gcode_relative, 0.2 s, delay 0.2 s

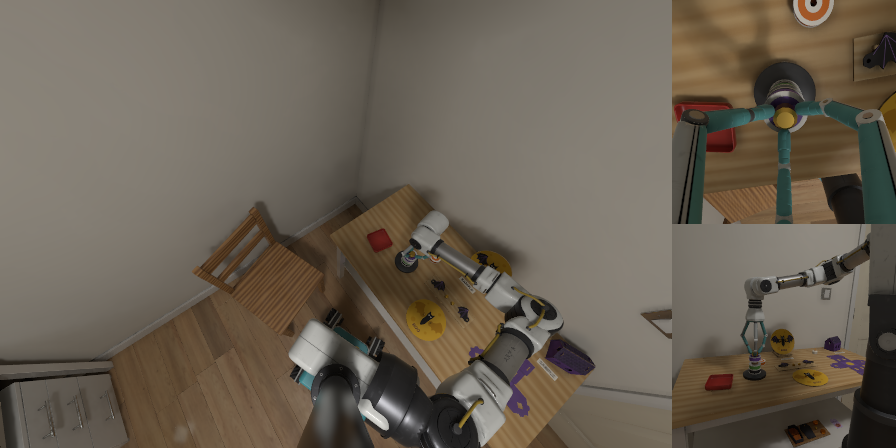R 534 -36 115, 0 0 -100, -88 -47 0, 27, tips 0 -19 198, 20 10 199, -16 9 198. Base. Camera 30 28 1214, 37 24 -90, 54 -84 0

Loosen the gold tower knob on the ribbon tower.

G91 G1 X0.0 Y0.0 Z0.0 A-0.1 B-0.1 C-24.0 S28.7
M100 (index) -1.1 -0.1 0.1
